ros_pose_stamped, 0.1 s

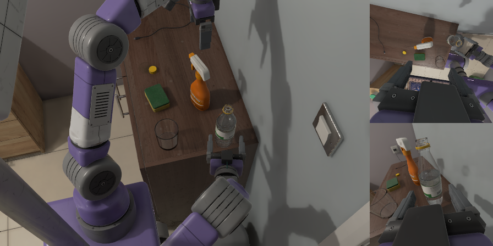R 417 285 107, 27 93 -23, 96 -28 0, 86. L 378 477 414, 0 0 -100, 0 -100 0, 94. Camera 185 -251 1204, 9 50 -86, 97 -23 -2
right_pose: {position: {x: 0.4166, y: 0.2849, z: 0.1072}, orientation: {x: -0.628, y: -0.472, z: -0.496, w: 0.370}}
right_gripper: {position: 0.0860}
left_pose: {position: {x: 0.3777, y: 0.4766, z: 0.4138}, orientation: {x: -1.000, y: 0.000, z: 0.000, w: 0.000}}
left_gripper: {position: 0.0940}

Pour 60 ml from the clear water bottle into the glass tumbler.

right_pose: {position: {x: 0.4238, y: 0.3103, z: 0.1024}, orientation: {x: -0.628, y: -0.472, z: -0.496, w: 0.369}}
left_pose: {position: {x: 0.3776, y: 0.4768, z: 0.4137}, orientation: {x: -1.000, y: 0.000, z: 0.000, w: 0.000}}
